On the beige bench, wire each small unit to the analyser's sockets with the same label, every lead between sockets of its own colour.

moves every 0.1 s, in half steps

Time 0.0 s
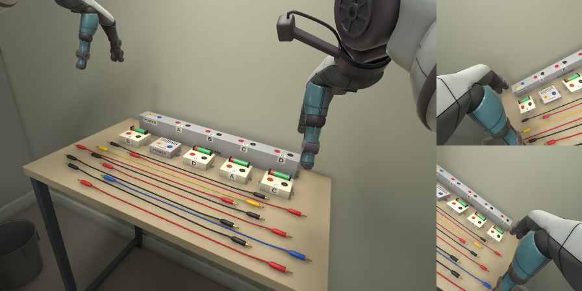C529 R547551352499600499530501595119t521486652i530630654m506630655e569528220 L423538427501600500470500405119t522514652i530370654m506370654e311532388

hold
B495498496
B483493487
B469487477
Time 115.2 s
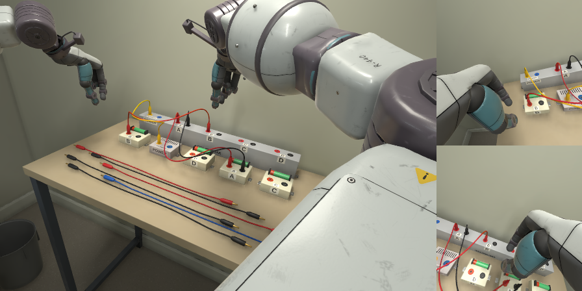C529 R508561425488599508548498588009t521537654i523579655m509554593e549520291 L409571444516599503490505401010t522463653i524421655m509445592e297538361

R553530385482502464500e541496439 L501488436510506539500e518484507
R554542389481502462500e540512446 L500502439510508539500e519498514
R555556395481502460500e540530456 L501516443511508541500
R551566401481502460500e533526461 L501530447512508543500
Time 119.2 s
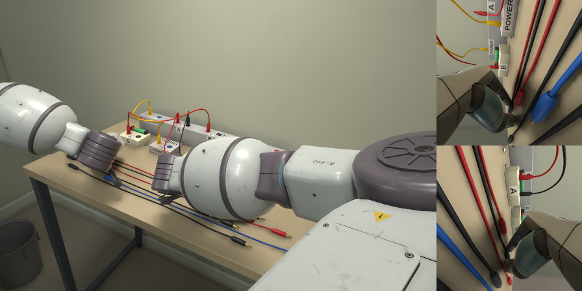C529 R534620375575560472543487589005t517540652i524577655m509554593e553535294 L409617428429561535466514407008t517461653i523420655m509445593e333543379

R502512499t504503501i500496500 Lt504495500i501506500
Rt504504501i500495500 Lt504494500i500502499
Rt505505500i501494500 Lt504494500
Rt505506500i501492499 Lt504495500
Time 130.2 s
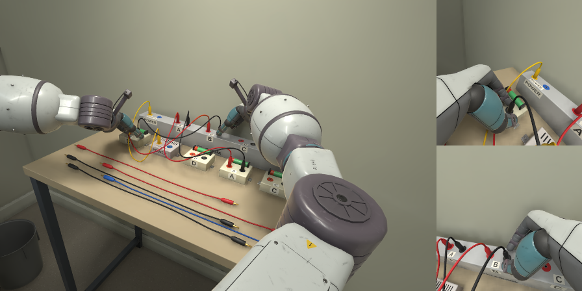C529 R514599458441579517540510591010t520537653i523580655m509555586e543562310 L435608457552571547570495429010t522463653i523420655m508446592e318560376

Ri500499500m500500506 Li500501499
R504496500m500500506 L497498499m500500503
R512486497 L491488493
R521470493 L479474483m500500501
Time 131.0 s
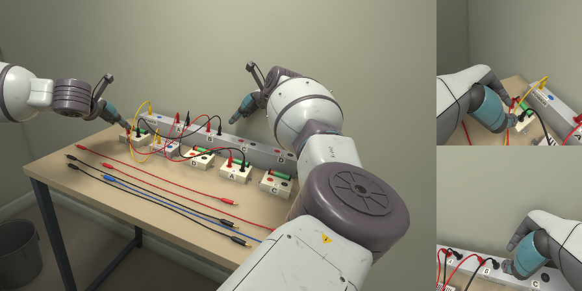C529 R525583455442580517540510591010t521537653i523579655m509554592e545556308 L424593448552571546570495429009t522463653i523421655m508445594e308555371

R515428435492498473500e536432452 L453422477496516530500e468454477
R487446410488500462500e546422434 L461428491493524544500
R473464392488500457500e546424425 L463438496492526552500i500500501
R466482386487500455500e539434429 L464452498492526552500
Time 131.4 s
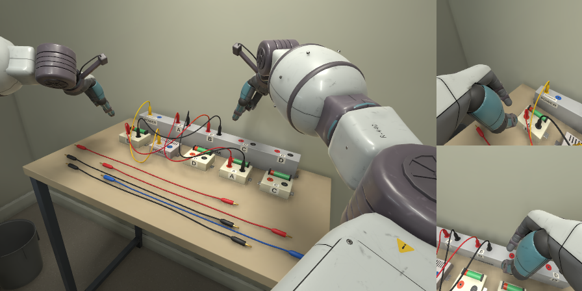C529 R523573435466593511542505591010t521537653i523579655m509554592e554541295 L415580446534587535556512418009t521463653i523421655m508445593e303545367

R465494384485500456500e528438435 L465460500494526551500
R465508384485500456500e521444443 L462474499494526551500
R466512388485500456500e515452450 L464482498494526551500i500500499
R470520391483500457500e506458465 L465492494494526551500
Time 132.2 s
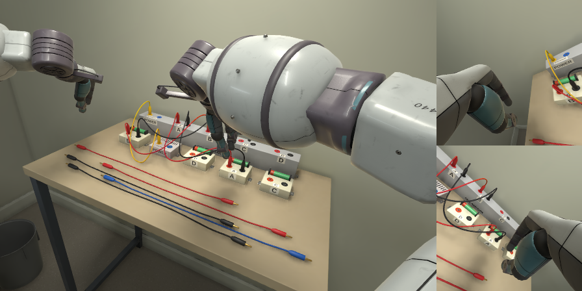C529 R514583390529596494542493591010t521537653i523579655m509554592e559522277 L398579443475594525504527404009t521463653i523421655m508445593e303535365

R484570439483500457500 L476560491493526549500
R491580458483500457500 L482578493493526549500
R495594478485500456500e459506566 L486598493493526549500e518514516
R502598499488500462500e456514574 L491604495494522542500e524516516
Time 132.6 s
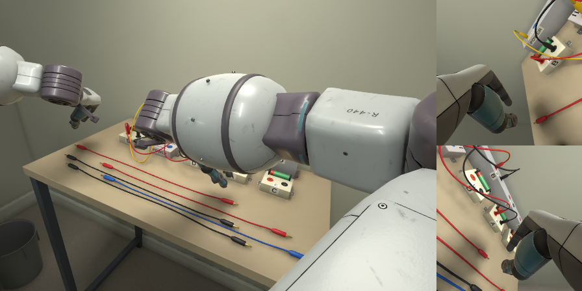C529 R514599382556581486539489591010t521537653i523579655m509554592e553521286 L393596441448581528477519404009t521463653i523421655m508445593e305537367

R507588516489500470500e459522570 L497598497495518533500e522522516
R509570525493500479500e468526556 L499576498496512521500e518520516
R507548521 L501552497498506510500e513512510
R506528513 L499526498e506506504
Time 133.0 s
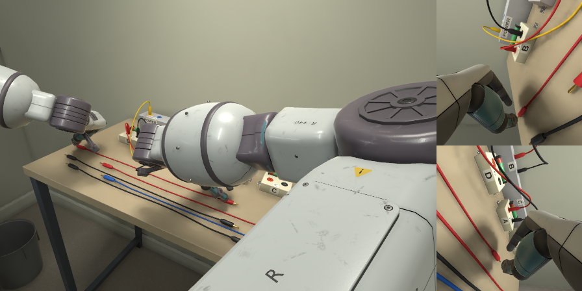C529 R517612386566573482538488592010t521537653i523579655m509554592e547526297 L392610441440574530468513406009t521463653i523421655m508445593e309540370

R502510505 L499508498500500500500e498506501
Le500502500
R500500500500500500500 L500500500
hold
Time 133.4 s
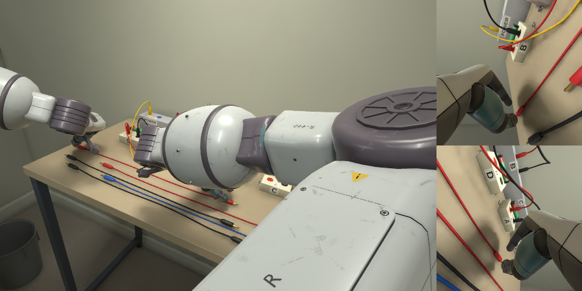C529 R517613386566573482538488592010t521537653i523579655m509554592e547527298 L392611441440574530469513406009t521463653i523421655m508445593e310541370

hold
L500500500
R500502500 L500502500
R498512501498502495500 L500512500502500505500
R498522501496502486500 L502522499506500513500
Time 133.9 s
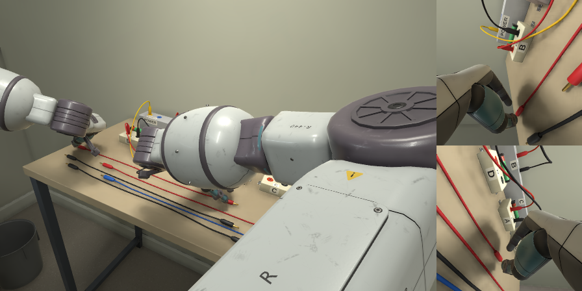C529 R517614386567571481538488592010t521537653i523579655m509554592e546527299 L392612441438572531468513406009t521463653i523421655m508445593e310541370

R497532503492502477500 L504534500509502520500
R497536503491502475500e456510550 L504536500510502524500
R496530502495502483500e468508536 L502532499507502516500
R498520501e486508517 L502522499503500507500
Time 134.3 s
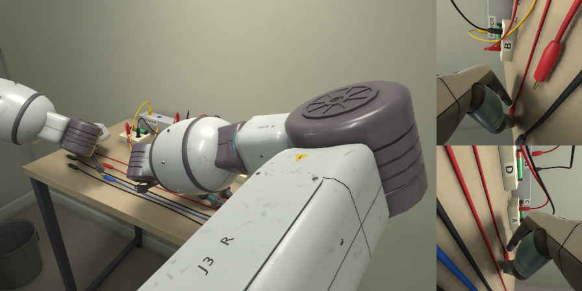C529 R517619387576560477538487592009t518538652i523579655m509554592e539529307 L393617441430562536465514407008t517462653i523421655m508445593e318542374

Rt502500501 L497516499t504500500
R503510501t505499501 Lt507502501
Rt506498502 Lt508503501
Rt507497501 Lt509503501
Rt506499501i500499500 Lt507501501
Rt505503501i501496500 L496512502t506497501i501504500
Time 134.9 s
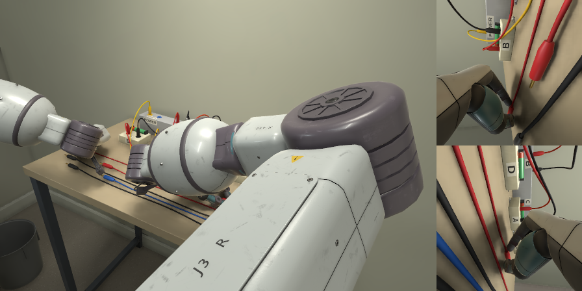C529 R516620387577560477538487592007t517539652i523579655m509554592e538530308 L393618441429561535466514407007t516461652i523421655m508445593e319543374

R503510501 Lt505497501
Rt504504500i500496500 Lt505497501
Rt504505500i500495500 L497514503t505496501i501506500
Rt505506500 Lt505495501
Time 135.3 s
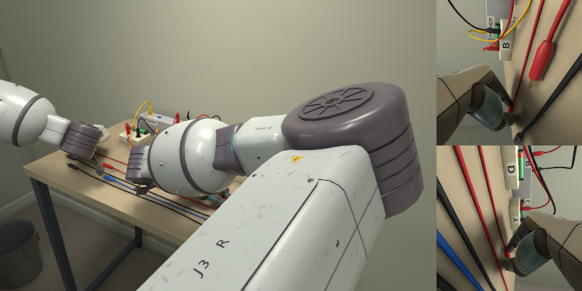C529 R516620386577560477538486592002t517543653i524576655m509554592e538530308 L393618440429561536466514407004t516458653i523422656m508445593e319543374

Ri501494500 Lt505494500i501507499
Rt504505500i501493499 Lt505493500i501509499
Rt504503500i501492499 L497512503t505493500i501509499
R502502499500500504500t504504499i501493498 L496504502497500497500t505494500i502510499
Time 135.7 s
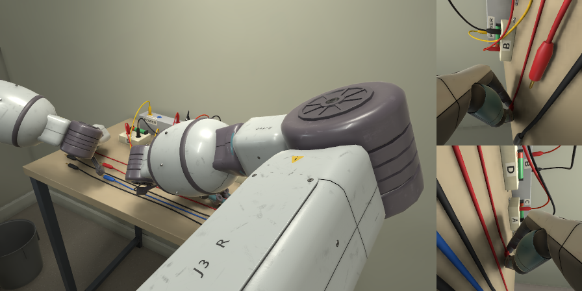C529 R516619387577560478538486592000t518546653i524574656m509554592e538530308 L393618441429561536465515407000t517453654i523424657m508445593e319543374

R500492496500500509500t504511496i502486495m500500497 L495494498495500493500t504498499i501507498
R495478489503500516500t505518494i504480493m500499496 L493482490492500486500t504492497i502513496m500500498
R491466480507500521500t504517494i503484494 L490468478490500478500t504484494i503518493m500501496
R486456469512500527500t503511497i502490497m500500496e545482443 L487458466487500471500i503515495e435490465
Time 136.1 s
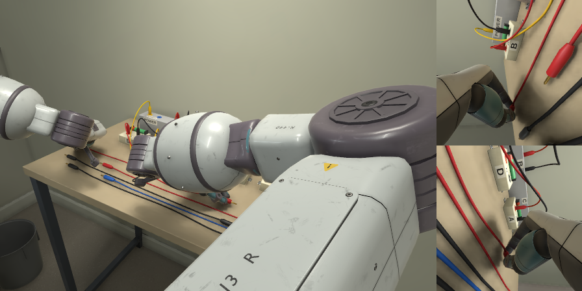C529 R515615384569570480539488591000t519546653i525571655m509554589e543528302 L392614438437571533467513407000t519453653i524428655m508446590e312543371

R484456459513500536500t502508497i500493497m500500496e556484428 L485456461483500466500t502488496i502510497m500500496e423494457
R488452457514500542500t503510497i501490497m500500496e566492412 L491450458480502459500t502487496i501511497m500500496e419498450
R494448461516500547500t503512496i502488496m500500496e573504398 L499446457477502453500t503485496i502514496m500500496
R502440471519502553500t503514496i502486495m500500496e575510387 L514438463476500449500t503484495i502516495m500500496
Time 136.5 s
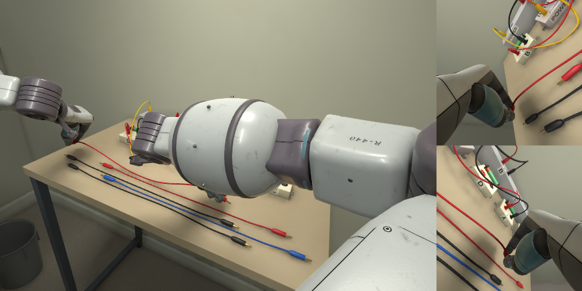C529 R511605376544589489542490590000t519546653i525571655m509554583e556527285 L392604428462590522469510405000t519452653i524427656m508446586e295542361

R511434480520502557500t503516495i502484494m500500496e569516383 L530430474475500448500t503482494i503518494m500500496
R525430498520502557500t503518494i502483493m500501497 L554422489474500446500t504480493i503520493m500500496
R539428516520500557500i503482493m500501498 L572420501474500446500i504521492m500500496
R550432530519500553500t504519494m500501498 L593422512476502449500m500499497
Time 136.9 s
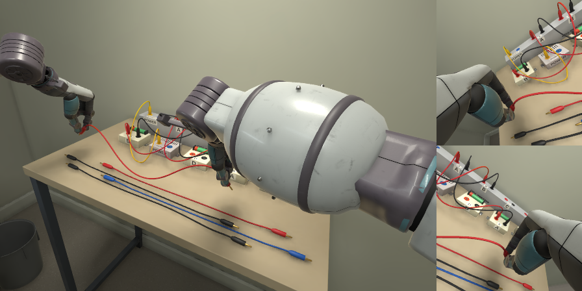C529 R515591377506600503546495589000t518546653i524570655m509555580e569531262 L405588425499600505471504404000t518452653i525428656m509446581e289542357

R558438538517500549500m500501499e530530433 L602426519478502455500i503520492m500499498e536480522
R560446543515500544500e519522453 L609432525482500458500
R562450547514502537500 L612438527483500462500
R563456549514502533500 L617446528486500467500
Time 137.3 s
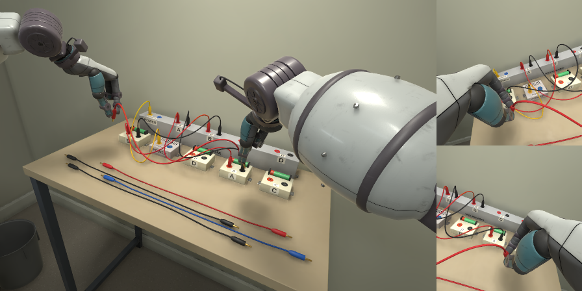C529 R526579387477596512548500588000t518547653i524571655m509556579e574537251 L429573429527596491471499404000t518452653i526428655m509445579e299538363

R566462552514500531500 L621456528486500469500e575490542
R566470552513500529500 L625464526487502471500e581490541
R565474550512502527500 L627474525488500473500t506479492i502519493m500499499
R563478549511502526500 L630492522491500474500
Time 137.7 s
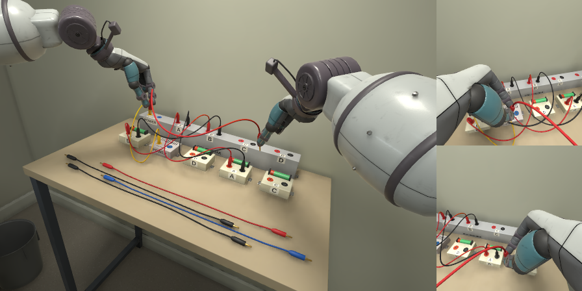C529 R539572398457588520548503588000t518547653i524571655m509556579e575542251 L456566434545588482470496405000t518452653i525428655m508444579e316536372

R561486545510500522500e499518518 L626508519492500477500e586516537
R553494540508500518500 L614516516494500481500e578512529
R543498529506502515500 L597516508495500483500e564514522
R530500518505502511500 L571514502496498486500
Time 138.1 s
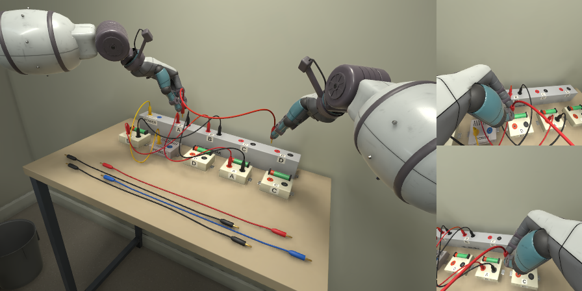C529 R549571406446581523547506588000t518547653i524571655m509556579e575545255 L479568436555580477468495405000t518452653i525428656m508444578e333539378

R517500510505500507500t504513496i502488496m500500499 L546508502497498493500
R507500506t503508498i501493498 L522502501
Lt506486495i502514495
R498500501500502500500 L500502500501500497500t505490497i501509497
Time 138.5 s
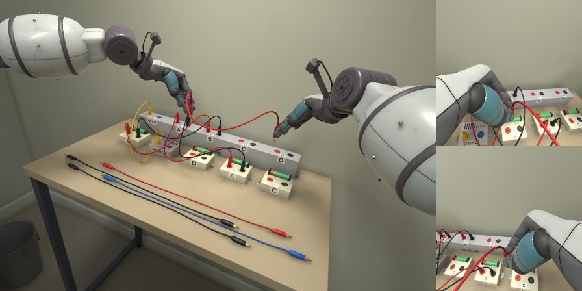C529 R550571407445580525547505588000t518546653i524571655m509556578e575547256 L483569437557579477469495405000t518452653i525428655m508444578e338540380

hold
hold
hold
hold
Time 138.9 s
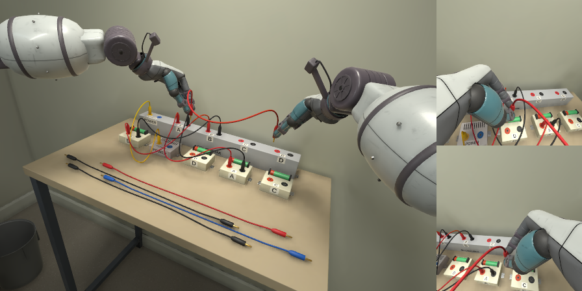C529 R550571407445580525548505588000t519546653i524571655m509556578e575547256 L483569437558578477469495405000t519452653i524427656m509444578e337540380

hold
hold
hold
hold
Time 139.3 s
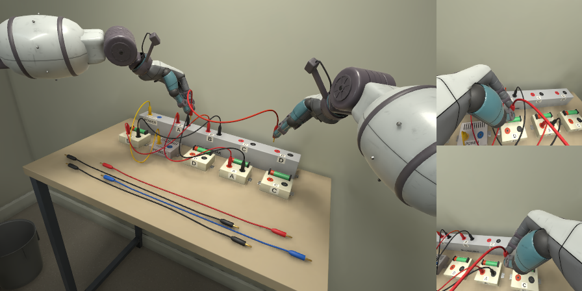C529 R550571407445580525548505588000t519546653i524571655m509556578e575547256 L483569437558578477469495405000t519452653i524427656m509444578e337540380

hold
hold
hold
R506500513 L502498499500498500500
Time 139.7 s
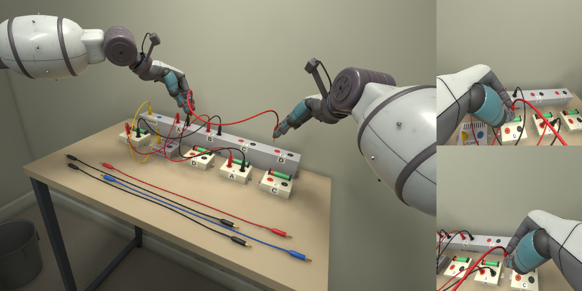C529 R550571407445580525548505588000t519546653i524571655m509556578e575547256 L483569437558578477469495405000t519452653i524427656m509444578e337540380

R515498530498498501500 L504498498500496500500
R527500556498496501500 L509502496498492501500
R536504578498496501500e470498585 L513510494498486501500
R542516591496496502500t502510497e457502602 L518526486499480503500
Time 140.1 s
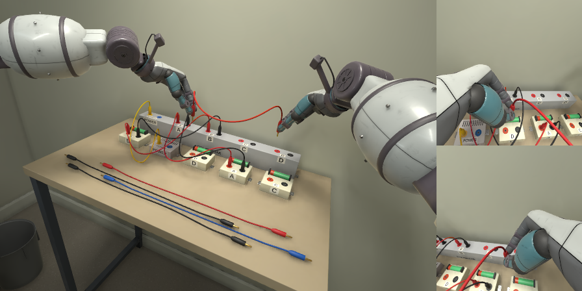C529 R556571420443579522545507589000t519546653i524571655m509556578e571547268 L486570436559578481476494403000t519452653i524427656m509444578e339539380

R544528590496494502500t503512496i502490497e449512609 L517544479497476503500
R538546577496494502500t503514495i502488496 L511568491496474502500t502489497e515506504
R529558562496494500500t503515495i502486495 L503590507496476502500e517520508
R518558542497496499500t503516494i502483494 L497588514498482501500
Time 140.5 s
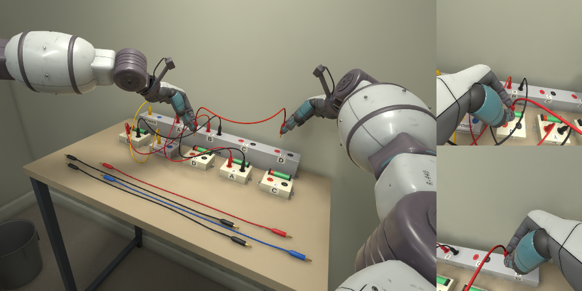C529 R563581434441579516540511591000t518547652i524571655m509556578e560551289 L488585435560579489494491401000t518452653i524427656m509444578e342540381

R510554524t504518494i503482493 L495582513498488501500
R506548508500500500500t504515495i503485495 L497566508e502530505
R503536503t503509497i501490497 L499550503t504490498i502512497e502520504
R503528501t503507498i501492498 L500534500e501512502
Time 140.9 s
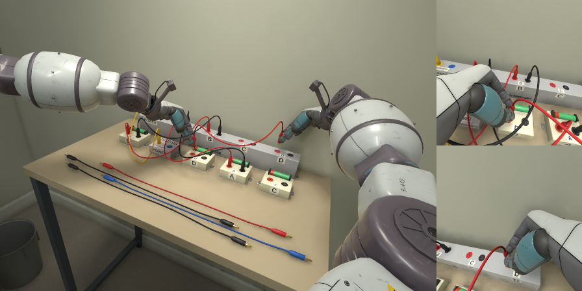C529 R564590436441579515539512591000t518547652i524572655m509556578e557557294 L487598437561579491497491400000t519453654i525427656m509444578e343546382

R500518500 L500522500
R498506501t503508498 L500508500
Lt503488496i501512496
hold
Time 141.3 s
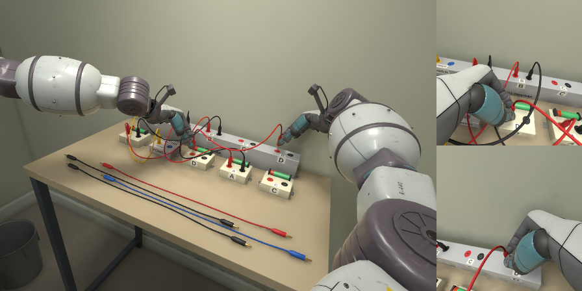C529 R564592437441579516539511591000t518546653i524571655m509556578e557558294 L487600437561579491497491400000t519453654i525428656m509444578e343547382

R502500499 L500500500
hold
hold
hold
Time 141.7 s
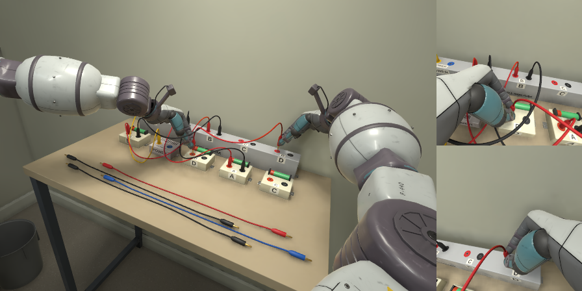C529 R565592436441579516539511591000t518546653i524571655m509556578e557558294 L487600437561579491497491400000t519453654i525428656m509444578e343547382

hold
R500502500 L498502501
R501506502 L498504501
R501510502 L498508501
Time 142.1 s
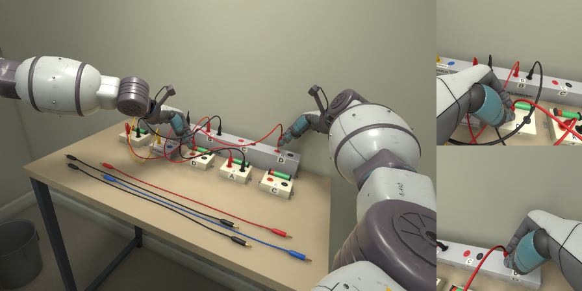C529 R565593437441579516539511591000t518546653i524571655m509556578e557558294 L487601437561579491497491400000t519453654i525428656m509444578e342548382

R500512500 L501510502
R500514500 L500512500
R500514500 L500512500
L500508500
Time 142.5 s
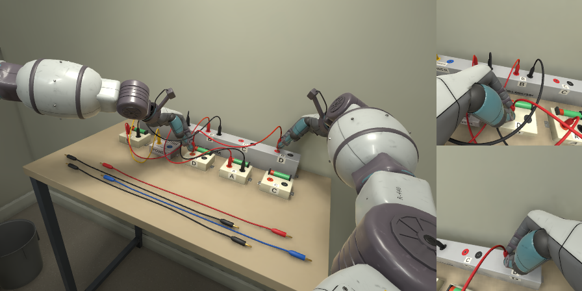C529 R565595437441579516539511591000t518546653i524571655m509556578e557559294 L487603437561579491497491400000t519453654i525428656m509444578e342549382

hold
Rt503511497i502490497 Lt504486496i502514496
Rt502510497i501491497 Lt503487496i501513496
Rt503512496i502489496 L500506500t503484495i502516495
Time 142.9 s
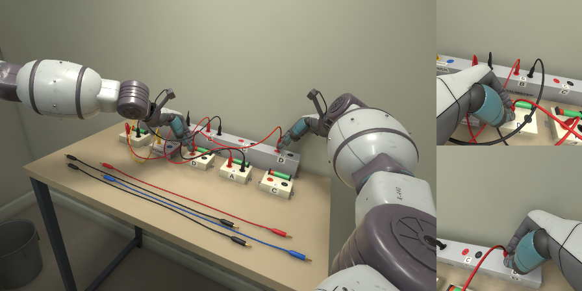C529 R565595436441579516539511591000t518547653i524571655m509556578e558560294 L487603437561579491497491400000t519453654i524429656m509444578e342549382

R501510502t503514495i502487495 L503510501t504482495i503517494
R501518502t503516495i503485495 L503516501t504480494i503519493
R501522502t503517494i502483494 L503522501t505479493i504521492
R502524504t503518494i502482494 L502524504t504478492i503522492
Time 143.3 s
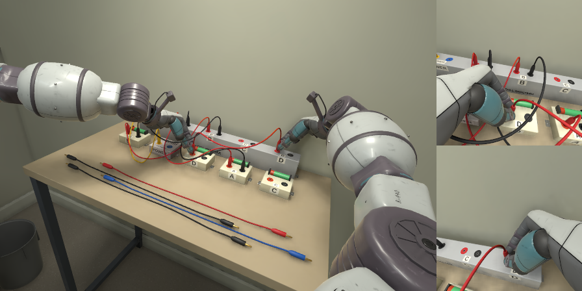C529 R565597436441579516539511591000t519547652i524571655m509556578e558561294 L487605437561579491497491400000t519453654i525429656m509444578e343550383

R502528504 L502528504e503504501
R500534504 L503532503t504478492
R500538504 L504534505
R501538506 L504540505
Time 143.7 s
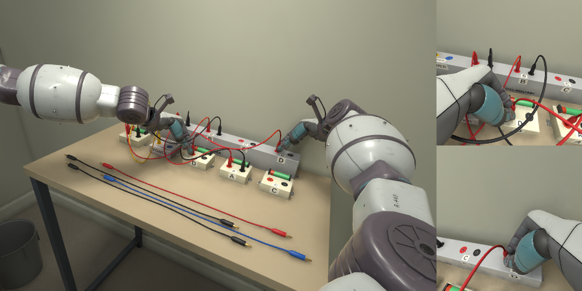C529 R565599436441579517540510591000t519547652i524570655m509556578e558563294 L487606437562578492497492400000t520453654i524430656m509444578e343551383

R501540506t504517494i503482493
R501536506 L506536504
R501522506e499492498 L506522504
R500506504 L505508502
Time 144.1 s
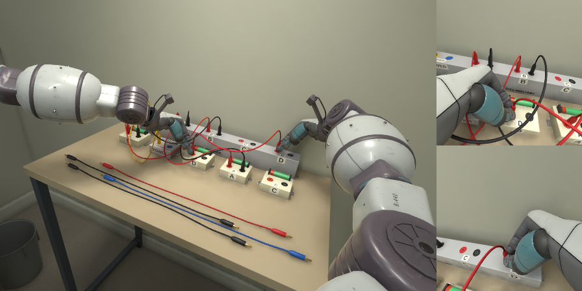C529 R565599436441579517539510591000t519547652i524570655m509556578e557562294 L486606437562578492497492400000t520453654i524430656m509444578e343551383

R500504504 L505506502
hold
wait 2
Rt502509497i501491497 Lt504480493i503519493m500501501
Rt501500500i500500501 Lt504492496i502508496m500502504
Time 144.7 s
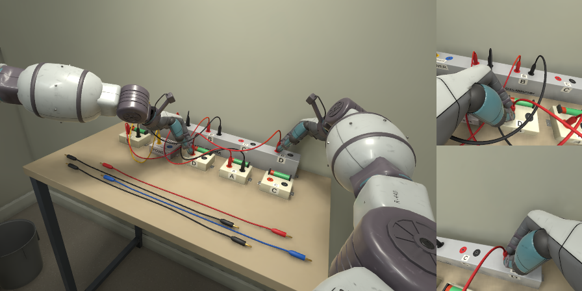C529 R565598437441579516539511591000t519546653i524570655m509556578e557561294 L487606437561579491497491400000t519453654i524429656m509444579e343550383

Rt500499500i500501500 Lt503505499i500496499m500500508
Lt502509500i499492500m500501508
Rt500500499i500501499 Lt502510500i498491500
Rt500499500i500502500 Lt502509500m500500503
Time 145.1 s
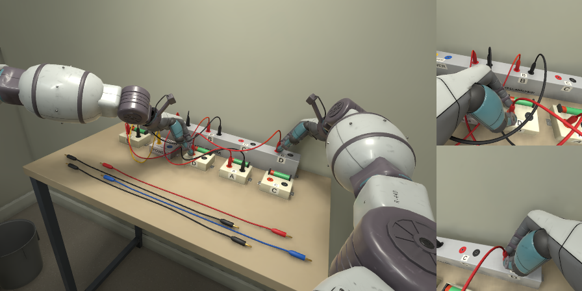C529 R565599437441579516539511591000t519544652i524571655m509556578e557561294 L487607437561579491497491400006t521462653i524425654m509446588e343550383

Rt500496500i499506500m500500501 Lt501503500i499494500m500500503
Rt502492501i499508500m500500502 Li499494501
Ri499506500m500499508 Lt500498500i499493501m500500503
Rt502497500m500497508 Lm500500503
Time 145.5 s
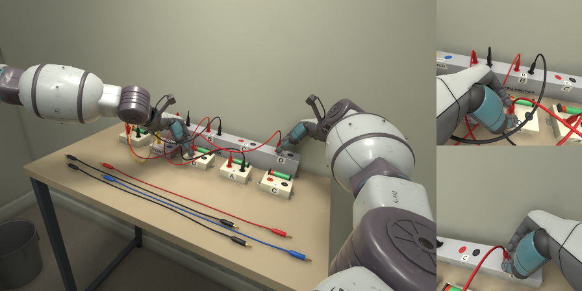C529 R565599437441579516539511591010t520537653i523579655m509555583e557561294 L487607437561579491497491400008t522463653i524424654m509446591e343550383

Rt501500500m500499509 Li499492502
Rm500501505 Li499492502
R504496500m499502505 L496496506i499491502
R510486498m499500503 L490490507
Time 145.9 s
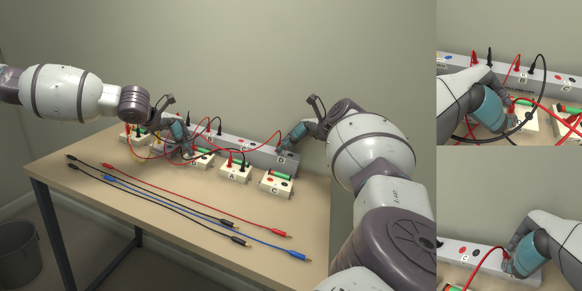C529 R565598437441579516539511591009t521537653i523579655m509555591e557561294 L487606437561579491497491400008t522463653i524423654m509446593e343550383

R522472495m500500502 L482476508500498500500i498491502
R534456492m500500502 L470458507
R543440488m500500501 L464438498i499498500
R553430486 L463414486i501504499e460454483
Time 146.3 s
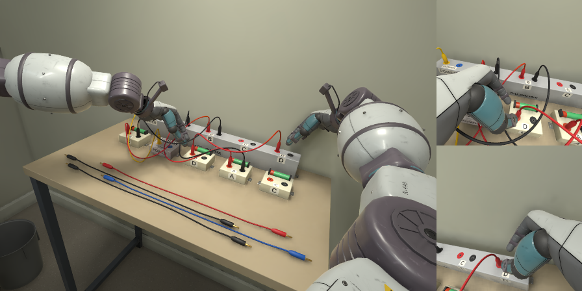C529 R573588435441579517540511591009t521537653i523579655m508554593e557558294 L480596437561579492498491400012t522463653i522416656m509446593e338547381

R542428477498498494500 L463396470502502506500i501506499e463436479
R513434464494498485500m500500501 L462390458505504515500e468430477
R478450449489498479500 L457404456507504521500e475438478
R453464433490500476500e549450411 L446426460509506525500e470444476
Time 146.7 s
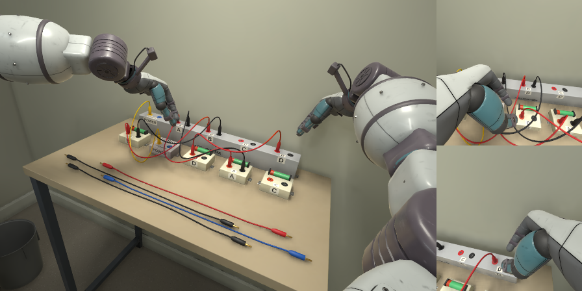C529 R574576426451586513541510590009t521537653i523579655m508554593e560549288 L471575429552585494497495400009t522463653i523421655m509446593e330534377

R443474424491500474500e545452404 L435446467508506529500
R430480415490502472500e539450404 L426454471509506531500
R422486405488502468500 L418460472511508535500e463484481
R417496399486502467500 L407472473510508537500e461500484
